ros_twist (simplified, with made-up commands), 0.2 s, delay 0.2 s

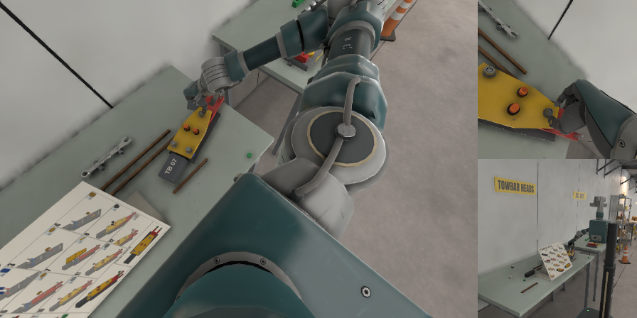R 480 -265 92, 0 -1 -100, 99 15 -1, 12, tips 15 25 124, 16 62 125, 6 43 73, -10 40 65, -21 39 59. Base. Head -49 69. Camera 89 -48 640, 23 -27 -93, -76 -65 0

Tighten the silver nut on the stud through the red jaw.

twist: {linear: {x: -0.001, y: 0.004, z: -0.003}, angular: {x: -0.01, y: 0.02, z: 0.00}}
gripper: {position: 0.013}
thumb: {thumb_x: 0.005, thumb_y: 0.008, thumb_z: -0.004}
index: {index_x: 0.000, index_y: 0.000, index_z: 0.000}
middle: {middle_x: 0.000, middle_y: 0.000, middle_z: 0.000}
ring: {ring_x: 0.000, ring_y: 0.000, ring_z: 0.000}
little: {little_x: 0.000, little_y: 0.000, little_z: 0.000}
cmd_vel: {linear: {x: 0.000, y: 0.000}, angular: {z: 0.00}}
head: {pan: 0.00, tilt: 0.00}
